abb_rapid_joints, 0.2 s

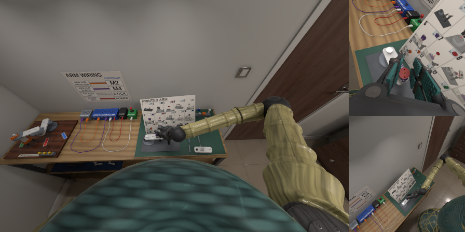R joints 76 29 66 127 13 51 72, 535 141 157, 43 59 -68, 82 -57 3, 26. Torso joints 842. Head 4 52. Camera 125 5 883, 61 4 -79, 7 -100 0
MoveAbsJ [76.2,29.2,65.9,127.4,13.5,50.9,72.1], vmax, fine, tool0;
g_MoveTo 25.5;
Set_torso [842.2];
Set_head [3.8,52.5];

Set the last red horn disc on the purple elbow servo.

MoveAbsJ [76.0,29.2,65.8,127.2,13.3,50.7,72.1], vmax, fine, tool0;
g_MoveTo 0.0;
Set_head [4.0,52.4];
